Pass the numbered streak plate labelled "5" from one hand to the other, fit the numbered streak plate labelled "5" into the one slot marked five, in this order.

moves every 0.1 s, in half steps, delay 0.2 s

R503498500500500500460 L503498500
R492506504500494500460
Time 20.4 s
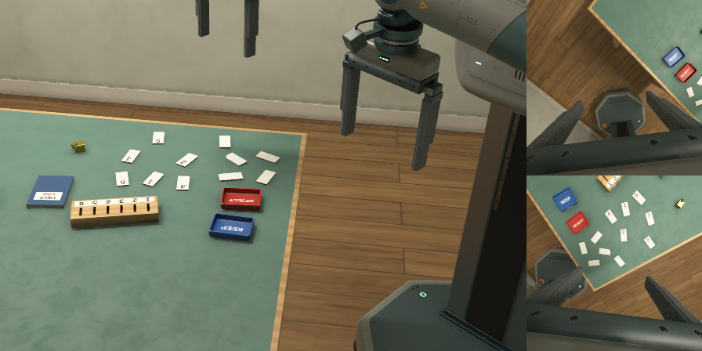C534 R484663614500600500429500571128e517577691 L549656502500600500429500571128e616600451

R474518513500486500460
R448542522500474500460
R423566531500462500462
R408586536500454500500
R403600540500450503500
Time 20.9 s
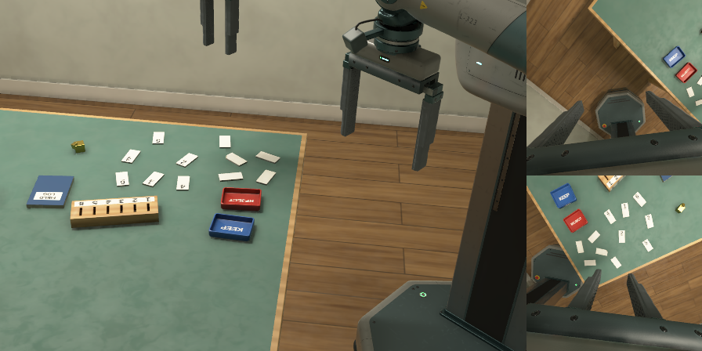C534 R477668617501600500422501562045e514583691 L549656502500600500429500571128e616600451

R404608538500448503500
R407614538500446503500
R414614536500448503500
R424612533500450503500e465570479
R433610531500452503500e465528464
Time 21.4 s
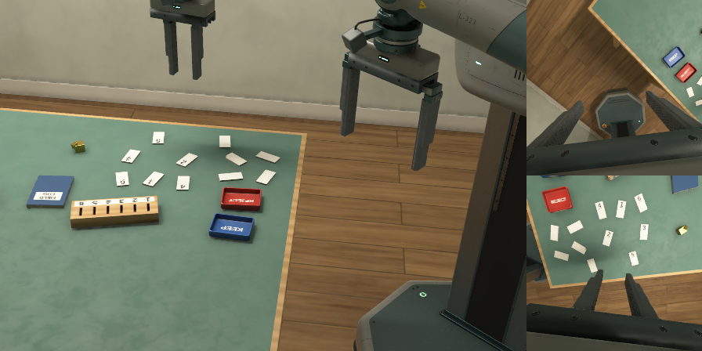C534 R458690623501600500405501531045e506602691 L549656502500600500429500571128e616600451

R443614526500452503500e460494444
R448614522500454503500e454476426
R460606514499462504500e458488432
R474590507499474504500
R487558503
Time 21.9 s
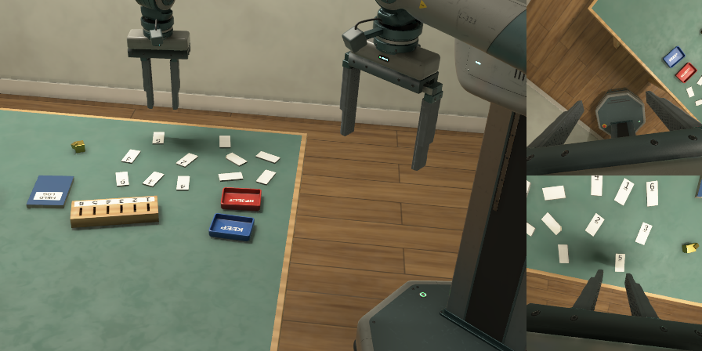C534 R446712629502600500400502500045e499603681 L549656502500600500429500571128e616600451

hold
R500508500
hold
hold
hold
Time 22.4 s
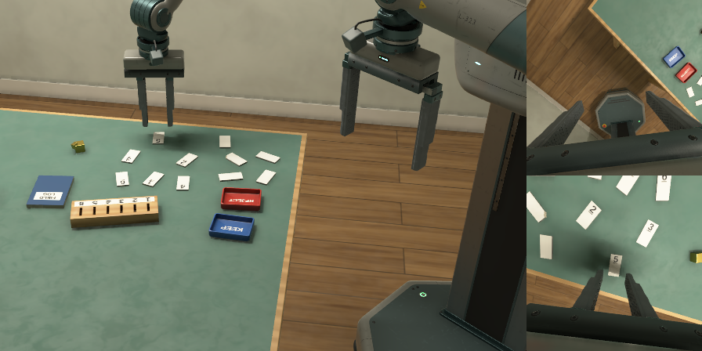C534 R444720629500600500400500494045e496605678 L549656503500600500429500571128e616600451

hold
hold
R504494501
R507492501
hold
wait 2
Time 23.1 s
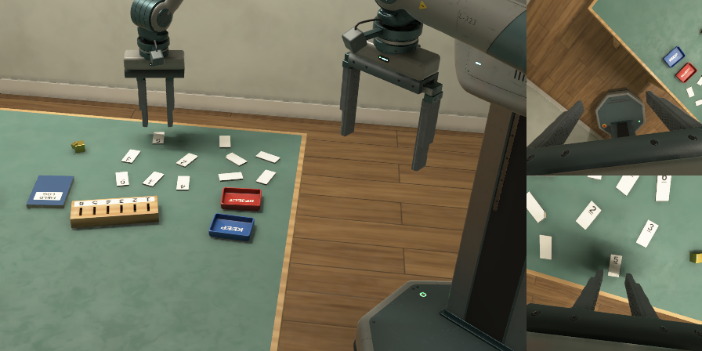C534 R445720629500600500400500494045e496605678 L549656502500600500429500571128e616600451

R502512501
R502526501
R502536501
R502536501
R503526500
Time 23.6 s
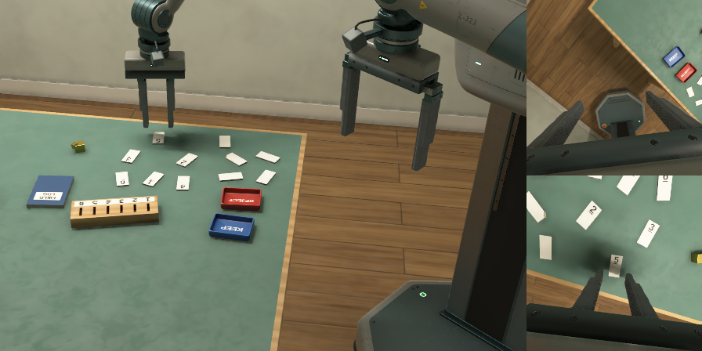C534 R445722629500600500400500494045e495606677 L549656502500600500429500571128e616600451

R503516500
hold
R503500500
hold
hold
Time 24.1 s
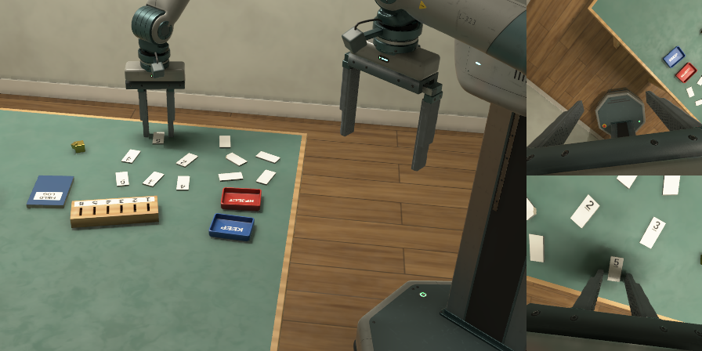C534 R445727629500600500400500494045e494607675 L549656502500600500429500571128e616600451

R504496501500502500460
R503496500500500500460
R503496500500500500460
hold
hold
hold
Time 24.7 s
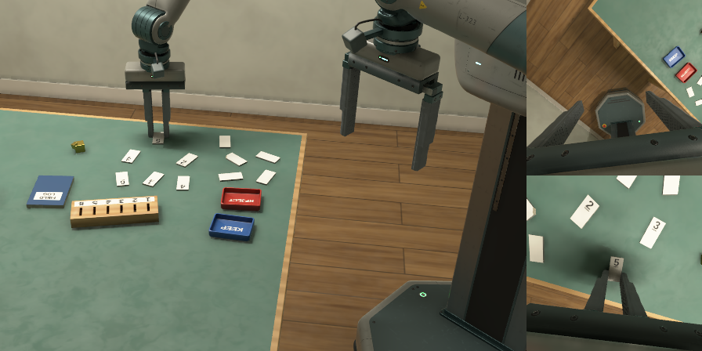C534 R445727629500600500400500494024e494607675 L549656502500600500429500571128e616600451

R506482499 L493502512503504503500
R509466495 L481508523509508505460
R522448479494500501500 L462516544516514508460
R537436461488500498500 L445522558522518511460
R558432439477498497500 L428532573527524514460
R573432420470498496500 L417538582532528518460
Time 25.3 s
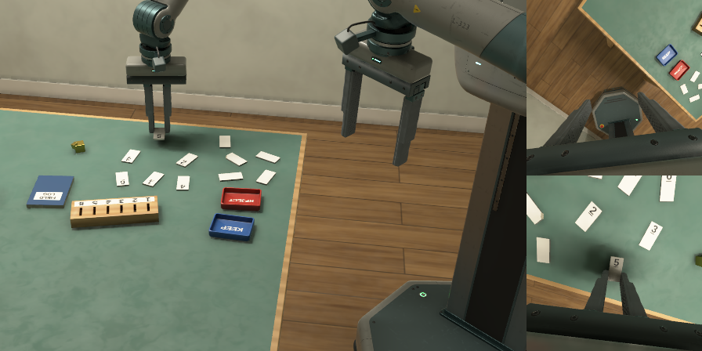C534 R447721626500600497400500494024e497606679 L544658508497600507434493575088e612604452

R586440405463496495500e539534566 L411544590535530518460
R592446397460496496500e532524549 L407546592536530519460
R596454392458496494500e525512536 L408550590536530519477
R598460392458496494500e520504526 L408552590538532520500
R598464392458496494500e515504520 L411554590538532520500
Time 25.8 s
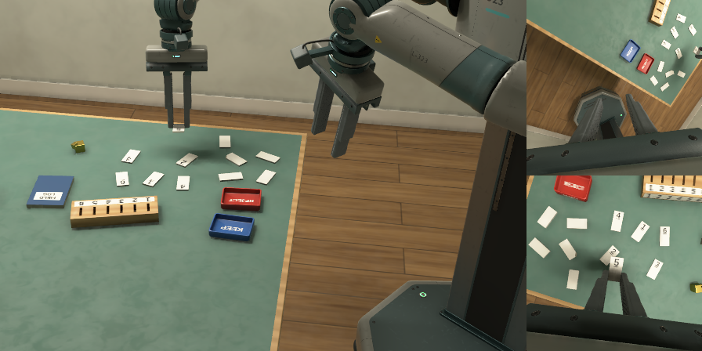C534 R460711611502597477400500493024e503609689 L528665523491596528449472581048e604616457

R600468390458496494500 L413554591538532520500
R598470392458496494500 L415556591538530520500
R600472390457498496500 L420558592538530520500
R600474390457498496500 L427562593538530520500e453592580
R597478393458498497500 L434564593535528521500
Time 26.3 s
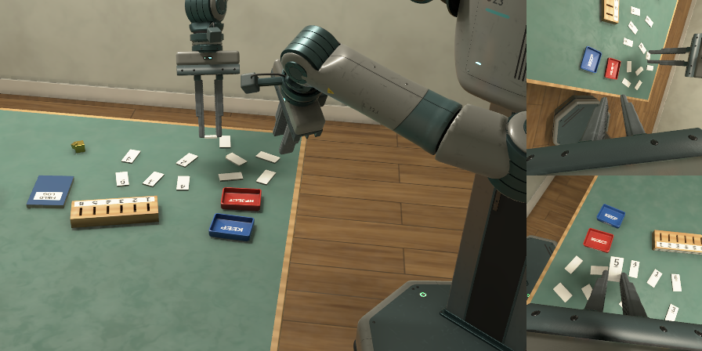C534 R481704587506586449401501490024e506611693 L509678543490582556475444579026e592639470

R586480407464496497500 L449562582526520516500
R568484426471496497500 L466554567517512511500
R544488453481498498500 L483536543
hold
L499504507
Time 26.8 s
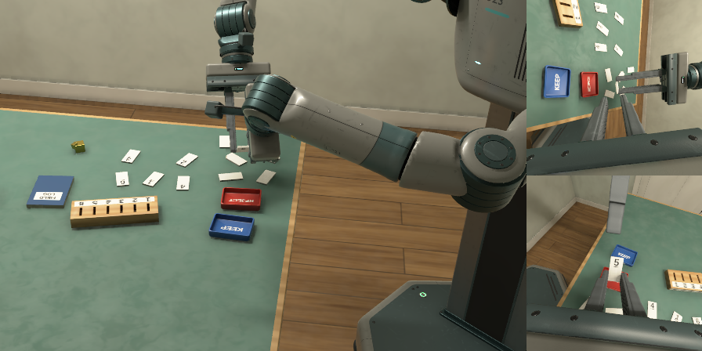C534 R496701570509572431401500488024e506623694 L498689558492571570491429570026e585652483

hold
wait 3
R504498501
L506496499
hold
L506496499
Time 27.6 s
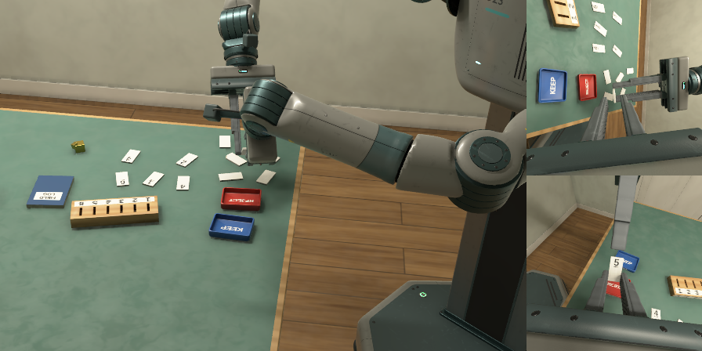C534 R497701569509571430401501488024e506624695 L498690559491570571491429570026e585653484

R503498500
hold
hold
hold
L501510511500502500500
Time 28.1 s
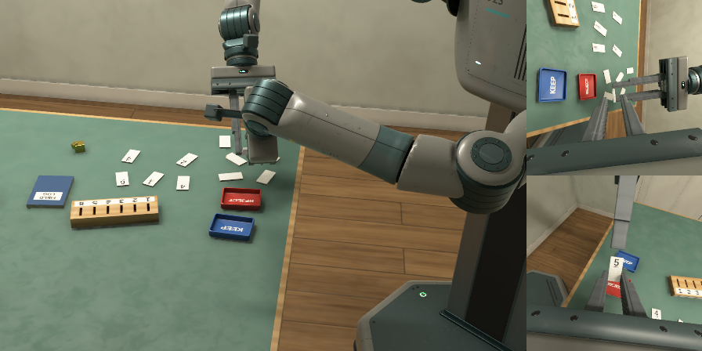C534 R497701569509571430401501488024e506625695 L498690559491570570491429570026e585652484

L498522524
L496532533
L498532534
L500522526
L501512514
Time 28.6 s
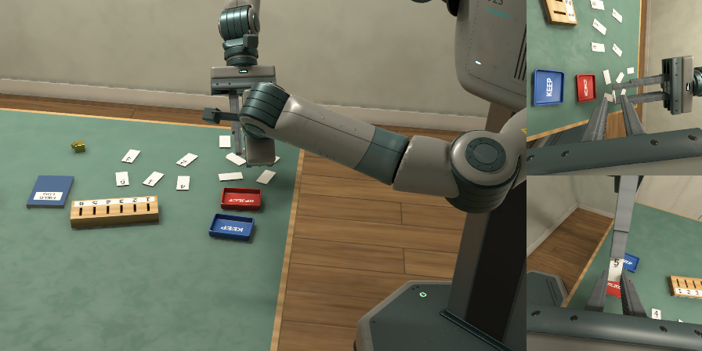C534 R497701569509571430401501488024e506625695 L497694563492570571492429570026e583655487

hold
hold
hold
L504498501500500500474
hold
hold
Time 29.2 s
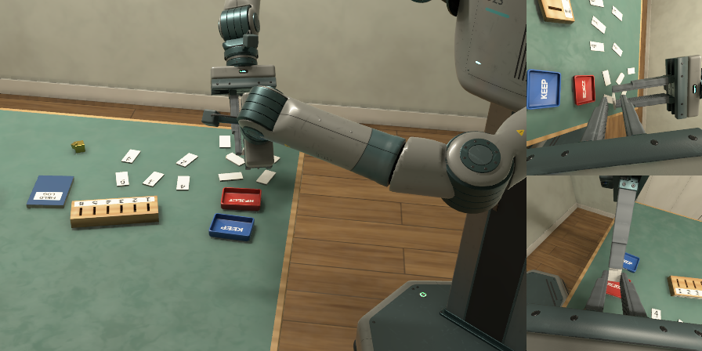C534 R497701569509571430401501488024e506625695 L497696564492570571492429570026e583656488

L503498500
hold
hold
R503496500500500500531
hold
hold
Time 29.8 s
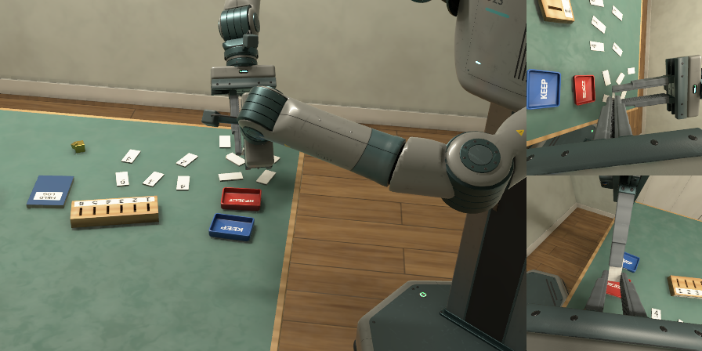C534 R497701569509571430401501488041e506625695 L497696564492570571491429570003e583656488

hold
R503496503 L504496498
R499482514 L504492483497500500500
R487468525 L502488460493500499500
R463456527500510500500e502392488 L501488426480502499500
R439456518500520500533 L500492399470504499500
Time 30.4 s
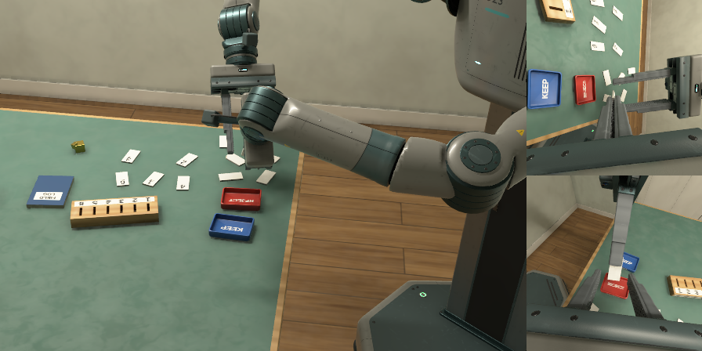C534 R496699570509571430401501488055e506618694 L497695563492571570491430571003e583655488

R431468506502532501500 L499496388463506498500e489428486
R434480495503536500500e487446469 L497498389463506498500
R440490488503540500500e485484477 L498500392461506497500
R447496480501540498500e487540494 L497502389463506498500
R448500478500542500500e489578504 L499502391463506498500
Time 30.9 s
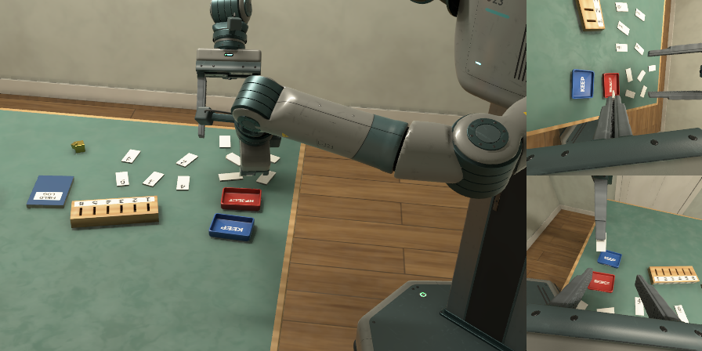C534 R484693572496572431400501507088e505603690 L496695542495585553493447584003e582643484

R448500481500542500500e489580504 L498504398464506497500
R449502484500542500500e483548489 L497504405466504498500
R450502485502540501500e474508466 L497504405466504498500
R448506481503544500500e461474440 L496506394464504499500
R448508475503546500500e454464424 L496508381460506498500
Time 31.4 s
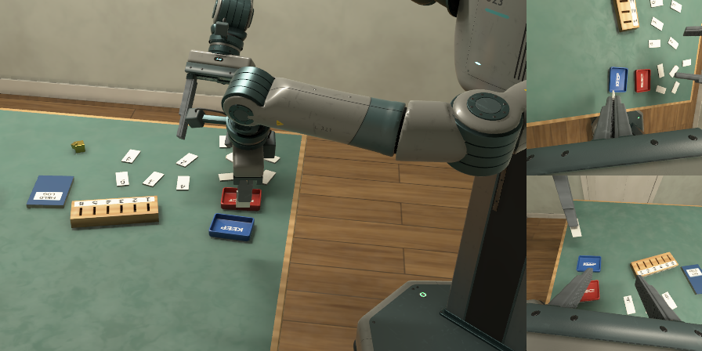C534 R473694568478573435406502534088e502614689 L495696522498595532496468595003e581634484

R446512471501550498500 L496512373457506499500
R444514470500552500500 L495516377458506497500
R444516470500552500500e450474397 L497518397466504498500
R446518471500552500500e451462383 L499518425476504498500
R447520470501552498500e454452367 L503514456
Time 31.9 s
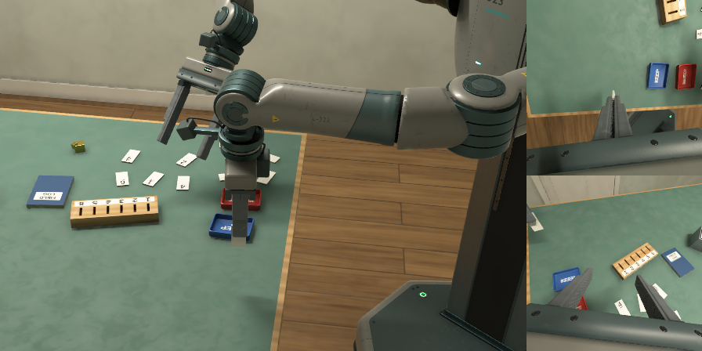C534 R463697563461574446420501560088e495608677 L494699501500600508499492600003e579630486

R450522470501552498500e458446355 L503506477
R450524472501552498500e466446346
R453526475501552498500e474452342 L503498500499500502500
R455528476503552500500e479472351
R456532477503552500500e483494362
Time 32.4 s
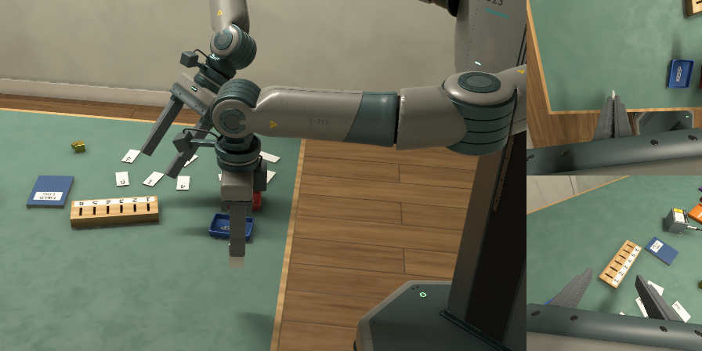C534 R451703557444576465449501586088e485598647 L493701493501600500500500600003e578629487

R460536480503552500500e487512371
R464540481503548500500e493514373
R474546484503536500500e500506376
R483542486502524501500e507496387
R491528492e509492419
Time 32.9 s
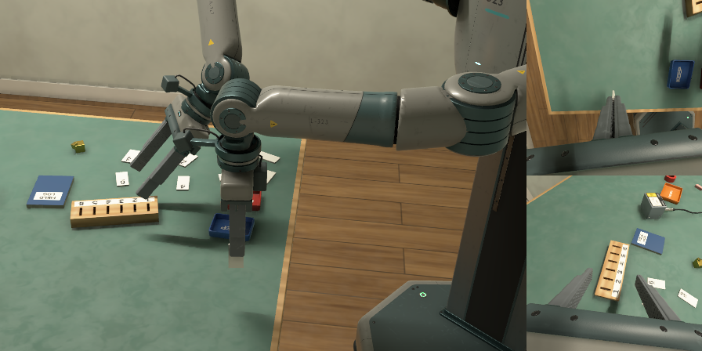C534 R442711553437577487480500598088e483597621 L493701493500600500500500600003e578629487

R497512497e507494454
hold
hold
hold
hold
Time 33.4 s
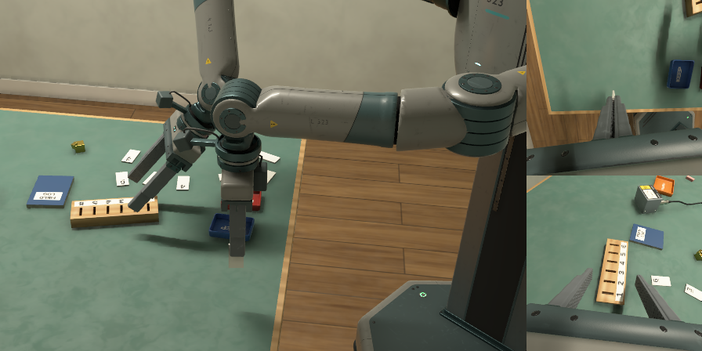C534 R441714552436576491485500599088e484596612 L493701493500600500500500600003e578629487

R503498500
R503504500
R503514500e499520494 L504496501e495508509
R503526500e498532496 Le495514506
R503536500e500542497 Le495518506
R503540500e500546497 Le495520506
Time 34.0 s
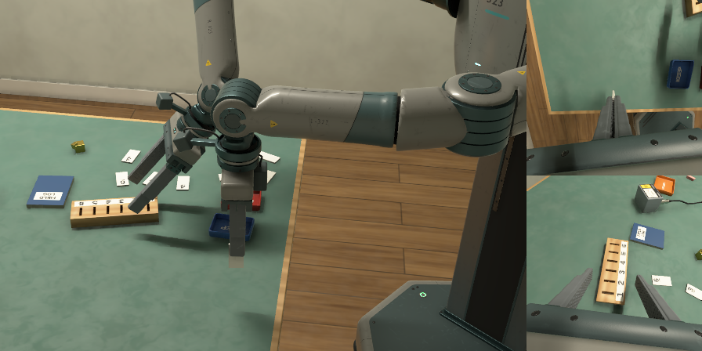C534 R441717552436576491485500599088e484598611 L493701493500600500500500600003e578630487

R503538500e500544497 Le495520509
R504530501e500536497 L506498499e495518509
R503520500
hold
R502502501
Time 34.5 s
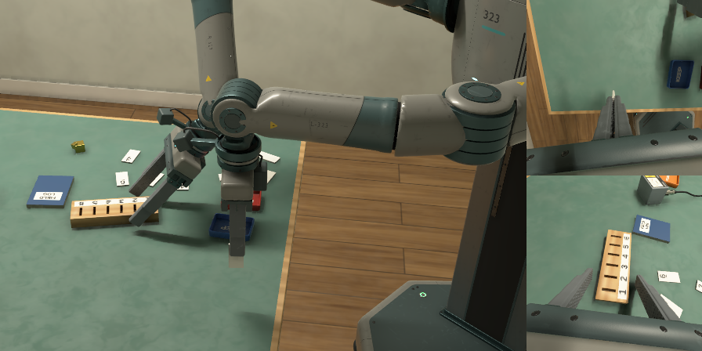C534 R441724552436576491485500599088e484605611 L493701493500600500500500600003e579633486

hold
hold
R502498501499500494500
R502498501499500492460
R502498501499500492460
R503496500501500496460
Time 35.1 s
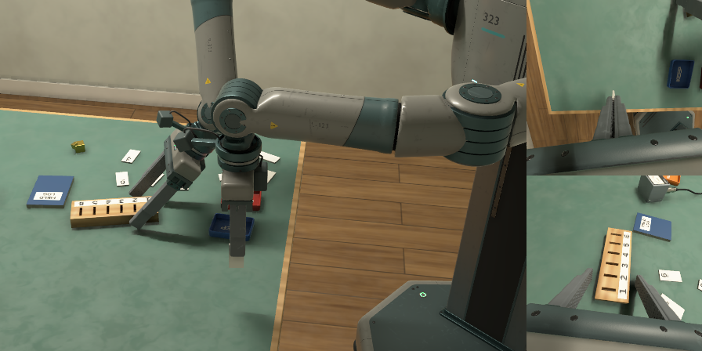C534 R441725552438578491485500599086e484605612 L493701493500600500500500600003e579633486

R503496500501500498460
R503498500501500498490
R503498500501500498490
R503498500500500500490
hold
hold
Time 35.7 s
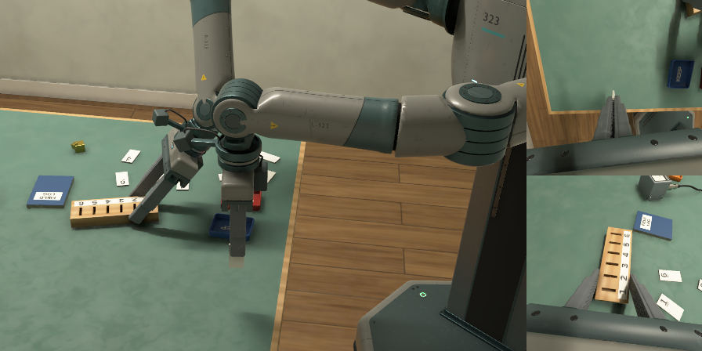C534 R441724552439579491485500599060e484605612 L493701493500600500500500600003e579633486

hold
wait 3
R509486495501498498500
R517476488501492498500
R529468477500482500500
R538468469500470500500
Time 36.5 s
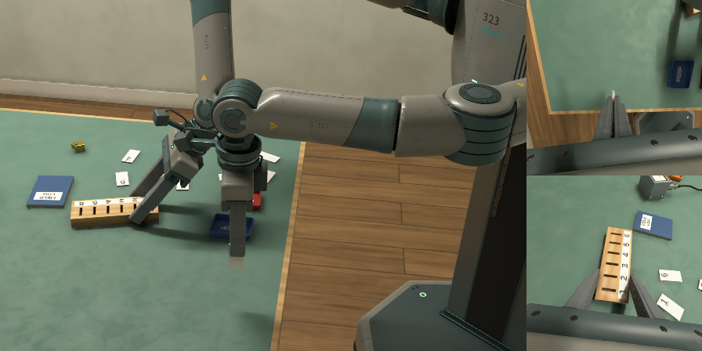C534 R441724552440579490484500599060e485604612 L493701493500600500500500600003e579633486

R547470461500460500500
R552474455500454500500
R558478452500450500500
R560482448499448502500
R563484448499448502500e504492508
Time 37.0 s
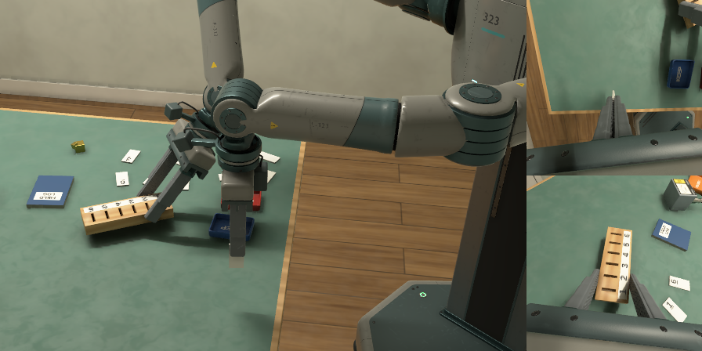C534 R450719544444579475460500591060e486599615 L493701493500600500500500600003e579633486

R566488448499448502500
R566490448500448500500
R567490449500446500500
R567492449500446500500
R566494451499448502500
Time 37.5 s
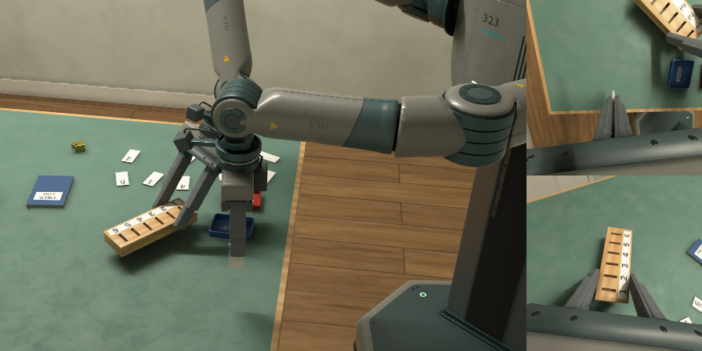C534 R462717534456579457430500571060e486598617 L493701493500600500500500600003e579633486

R566496451499448502500
R569500450500448500500
R569502450500448500500
R568504452500448500500
R568506455498448499500
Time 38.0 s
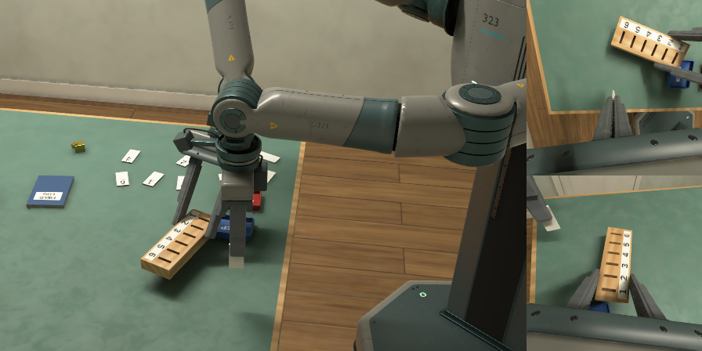C534 R475717524474579445409500542060e487597615 L493701493500600500500500600003e579633486

R567508456498448499500
R560512461500452500500
R553516466499458502500 L503500503
R544522471499470502500 L503506503
R535524477499482502500 L503516503
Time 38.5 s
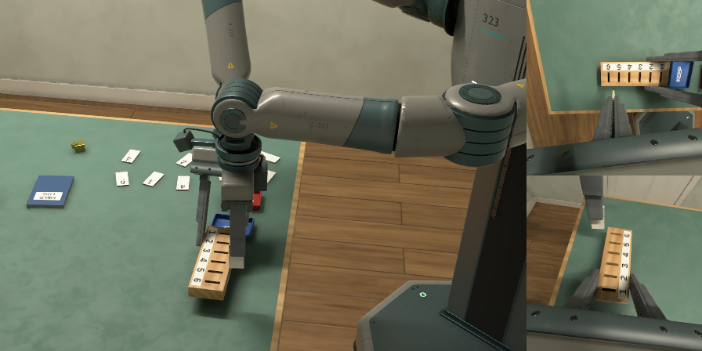C534 R487719515495579439400500509060e487599610 L493701493500600500500500600003e579633486

R524524486500490500500 L504528501
R513518493 L503540500
R507512498498498499500 L504542498
R504506498e498512493 L504542501
Re499508492 L504532501
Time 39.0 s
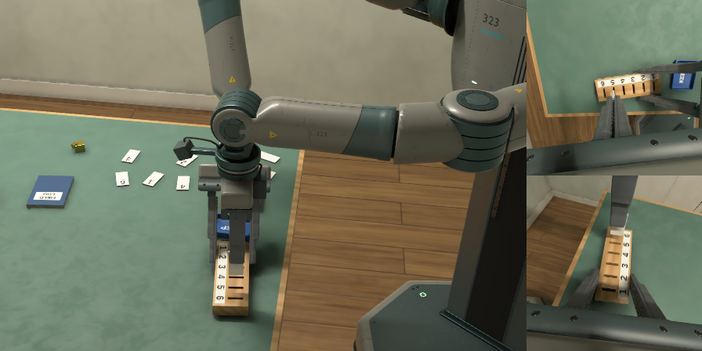C534 R491724512500579439400500500060e486603607 L493706493500600500500500600003e578636487

L504522501
L503512500
L504508501
hold
hold
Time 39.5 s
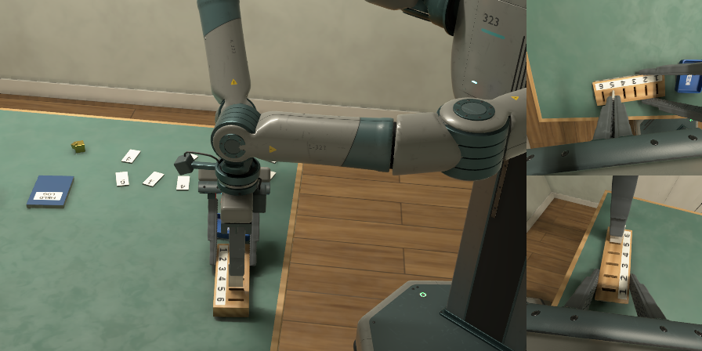C534 R491724512500579438400500500060e485605607 L493712493500600500500500600003e578640487

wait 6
L504496498
L504498498
L504502498
L506504499
L506506499
L504508501
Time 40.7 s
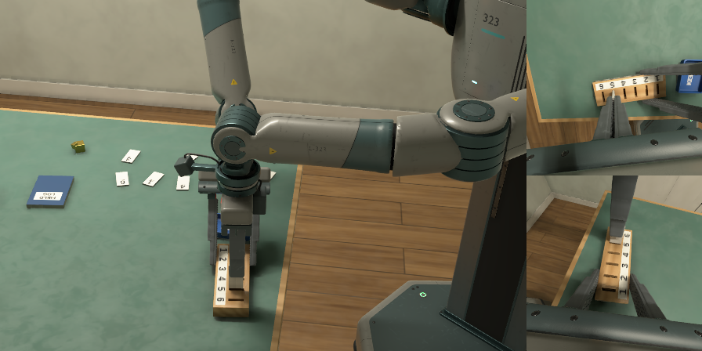C534 R491725512500579438400500500060e485605607 L493713493500600500500500600003e578641487

L504508501
L504510501
L504510501
L504510501
L503510500
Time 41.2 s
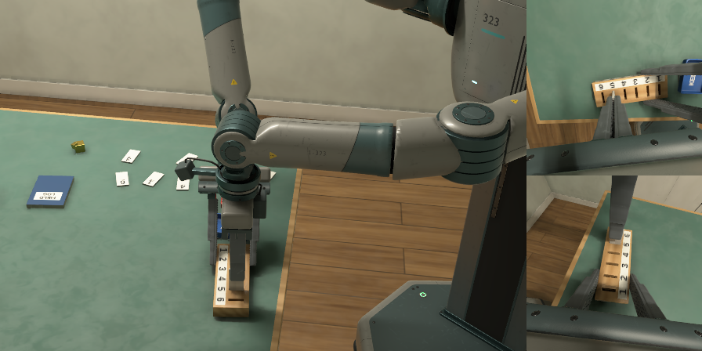C534 R491725512500579438400500500060e485605607 L493715493500600500500500600003e578642487

L503510500
L504512501
L504512501
L504512501
L504514501
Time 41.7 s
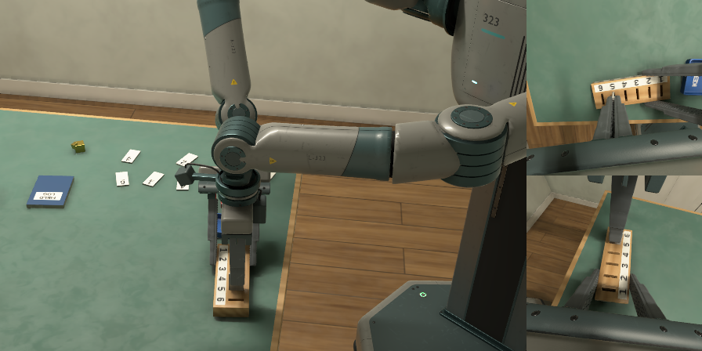C534 R491725512500578438400500500060e485605607 L493717493500600500500500600003e578643487

R503498500500500500500 L503498500
hold
hold
L504498501
hold
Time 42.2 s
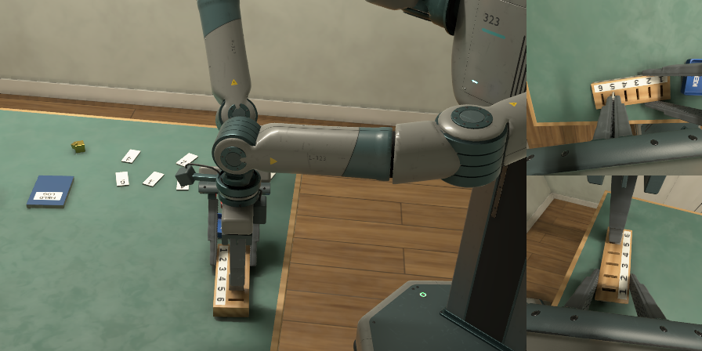C534 R491725512500578438400500500060e485605607 L493717493500600500500500600003e578643488

hold
L504498501502500501540
L504498501502500501540
L504498501502500501533
hold
